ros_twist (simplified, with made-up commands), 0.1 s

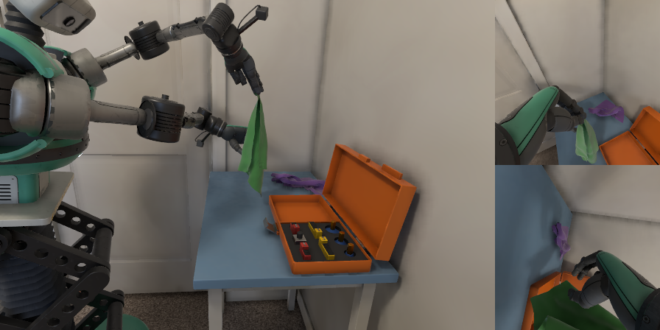R 618 114 907, 34 -75 -57, 91 42 0, 25, tips 15 27 124, 24 66 125, 6 67 126, -10 40 66, -21 39 60. L 586 27 1137, 46 -7 -88, -37 -92 -12, 0, tips 14 -43 125, 24 -47 125, 6 -52 126, -10 -43 56, -22 -42 50. Base. Camera 242 -723 1175, 37 87 -31, 92 -38 3

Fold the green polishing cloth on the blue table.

right_twist: {linear: {x: 0.000, y: 0.000, z: 0.000}, angular: {x: 0.00, y: 0.00, z: 0.00}}
right_gripper: {position: 0.025}
right_thumb: {thumb_x: 0.000, thumb_y: 0.000, thumb_z: 0.000}
right_index: {index_x: 0.000, index_y: 0.000, index_z: 0.000}
right_middle: {middle_x: 0.000, middle_y: 0.000, middle_z: 0.000}
right_ring: {ring_x: 0.000, ring_y: 0.000, ring_z: 0.000}
right_little: {little_x: 0.000, little_y: 0.000, little_z: 0.000}
left_twist: {linear: {x: 0.000, y: 0.000, z: 0.000}, angular: {x: 0.00, y: 0.00, z: 0.00}}
left_gripper: {position: 0.000}
left_thumb: {thumb_x: 0.000, thumb_y: 0.000, thumb_z: 0.000}
left_index: {index_x: 0.000, index_y: 0.000, index_z: 0.000}
left_middle: {middle_x: 0.000, middle_y: 0.000, middle_z: 0.000}
left_ring: {ring_x: 0.000, ring_y: 0.000, ring_z: 0.000}
left_little: {little_x: 0.000, little_y: 0.000, little_z: 0.000}
cmd_vel: {linear: {x: 0.000, y: 0.000}, angular: {z: 0.00}}
